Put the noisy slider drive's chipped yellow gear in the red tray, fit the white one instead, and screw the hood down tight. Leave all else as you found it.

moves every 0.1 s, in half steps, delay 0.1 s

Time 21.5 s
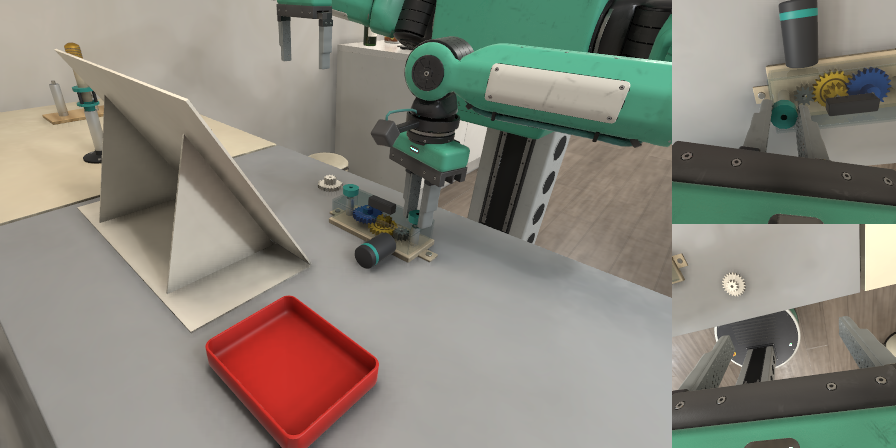C531 R489535463500600500432500574110e463493551 L537578381500600500434500575025e617524334

L504492501501388498500e496500501
L504490501500388500500e498504501
L504490501500388500500
L504490501501388498500
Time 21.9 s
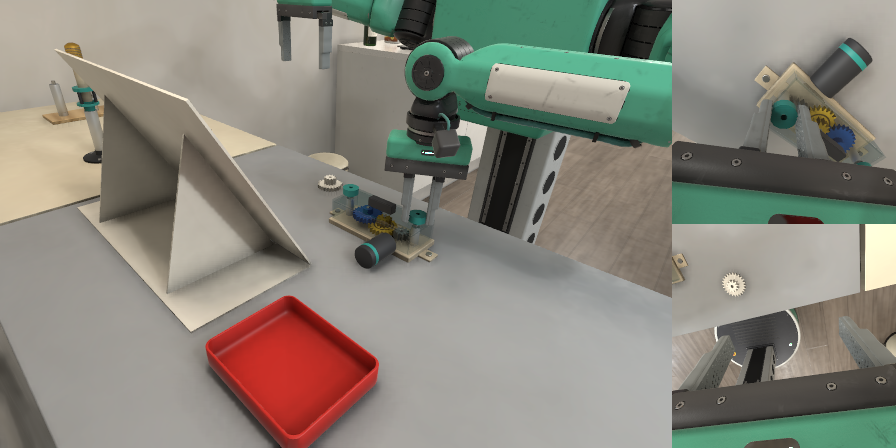C531 R489535463500600500432500574110e463494551 L537578381499600500400499500025e617525334

L504490501500390500500
L504490501500414500500
L502490501500458500500
hold
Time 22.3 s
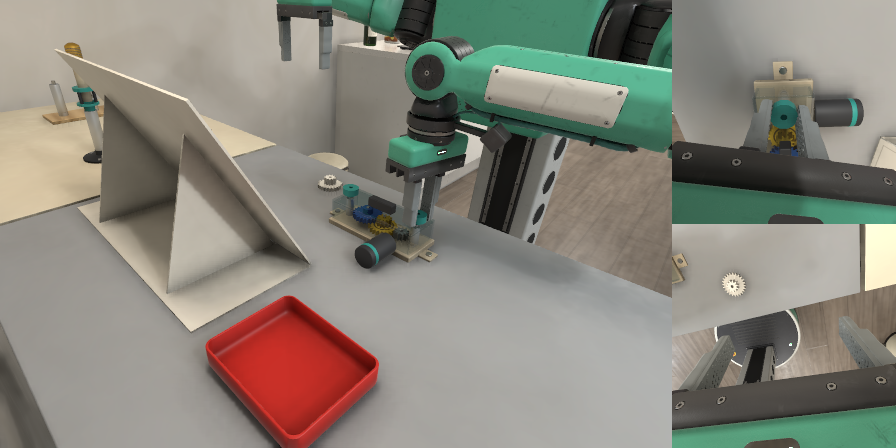C531 R489535463500600500432500574110e463494551 L537578381500600500423500436025e617527335

hold
L502490501500500500512
hold
hold
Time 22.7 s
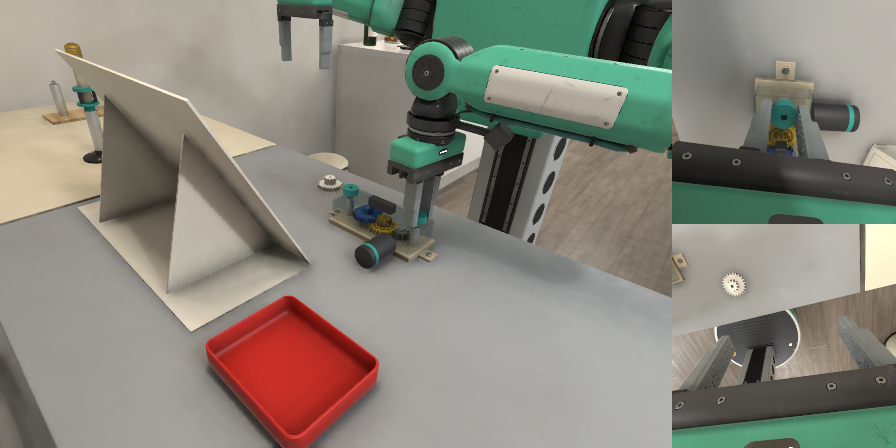C531 R489535463500600500432500574110e463494551 L537577381500600500424499435037e617526335

hold
L502502501500508500500
L504500501500546500500
L504500501500588500500
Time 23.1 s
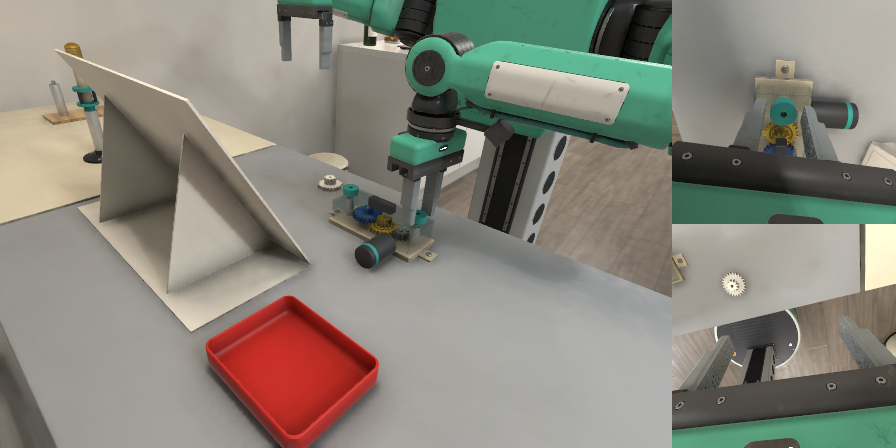C531 R489535463500600500432500574110e463494551 L537577381500600500420500440037e617526335

L502498501500608500500e498490499
L502498501500612500500
L502500501500612500500
L502500501500612500500
